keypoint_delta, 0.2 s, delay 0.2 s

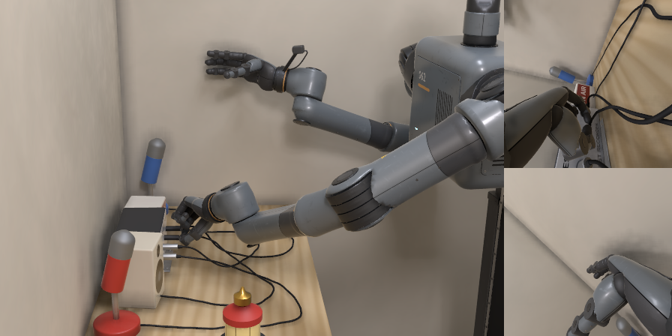R -77 341 1755, -92 -4 -39, -38 -16 91, 96, tips 17 -13 122, 29 106 124, 6 107 125, -18 107 121. L -164 691 1538, -64 77 5, 21 24 -95, 0, tips 17 -35 107, 24 -53 109, 6 -44 67, -13 -40 59. Camera 735, 0 32 95, 100 0 0

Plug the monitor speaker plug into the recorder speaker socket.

R497501500501501501501501501 L496501498499500498499500498t502488494i499511493m500499496r500499499
